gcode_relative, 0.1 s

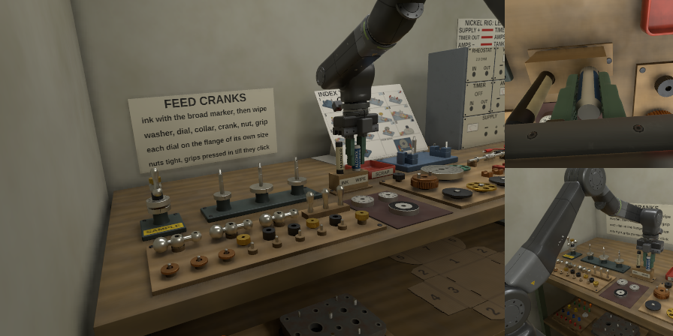R 701 -117 937, 0 1 -100, 3 -100 -1, 21. Camera 19 415 1129, 92 -32 -22, -35 -93 -8

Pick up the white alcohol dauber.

G91 G1 X-0.1 Y-0.1 Z11.2 A0.0 B0.0 C0.0 S12.0
